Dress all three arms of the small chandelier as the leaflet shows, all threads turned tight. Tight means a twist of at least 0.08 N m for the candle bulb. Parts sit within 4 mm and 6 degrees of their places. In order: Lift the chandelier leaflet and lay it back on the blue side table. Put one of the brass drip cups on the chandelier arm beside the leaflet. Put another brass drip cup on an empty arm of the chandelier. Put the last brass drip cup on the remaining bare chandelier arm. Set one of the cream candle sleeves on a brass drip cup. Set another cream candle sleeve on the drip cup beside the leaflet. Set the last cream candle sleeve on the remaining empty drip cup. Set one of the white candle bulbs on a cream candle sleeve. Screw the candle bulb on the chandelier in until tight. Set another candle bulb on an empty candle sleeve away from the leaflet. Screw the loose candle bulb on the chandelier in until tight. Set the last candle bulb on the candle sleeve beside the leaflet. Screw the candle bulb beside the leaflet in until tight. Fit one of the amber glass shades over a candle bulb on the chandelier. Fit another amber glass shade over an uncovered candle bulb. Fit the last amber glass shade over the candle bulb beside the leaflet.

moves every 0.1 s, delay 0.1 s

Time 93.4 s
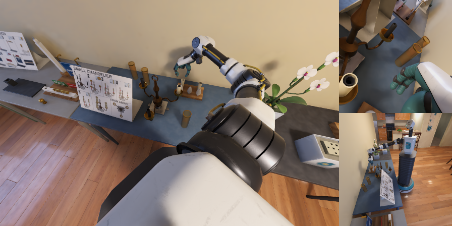C558 R521630406500600500405500530042t515518625i524576625m506575625r490540566l478539560e573579327 E456557

R506522524500527500500
R506524524500528500500
R505525523501527499500
R505525522501526499500
R504522518501522499500
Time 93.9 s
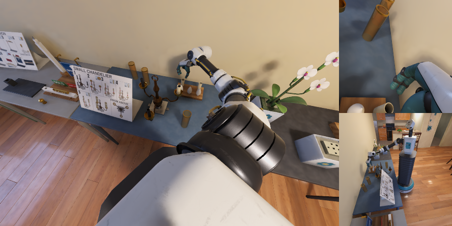C558 R526644421500600500435500576042t515518625i524576625m506575625r490540566l478539560e560593326 E456557

R502517513501516499500
R501510507501510499500
hold
hold
R499498498500500500500
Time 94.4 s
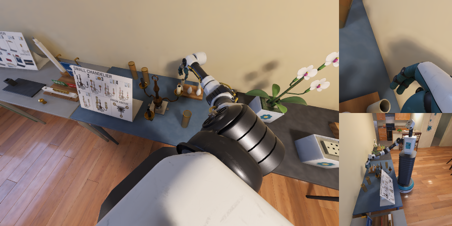C558 R527651426500600500452500588042t515518625i524576625m506575625r490540566l478539560e554597326 E456557

hold
hold
R501504500
R501512501
R501520501
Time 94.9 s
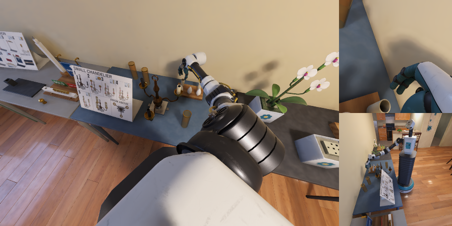C558 R527652427500600500452500588042t515518625i524576625m506575625r490540566l478539560e553597327 E456557

R501523500
R500520499
R500513498
R500506497
hold
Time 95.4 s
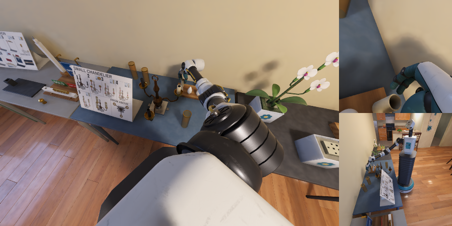C558 R528663427500600500452500588042t515518625i524576625m506575625r490540566l478539560e546599328 E456557

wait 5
R500497498
hold
R500497498
hold
hold
Rt500506500i500496500m500495500
hold
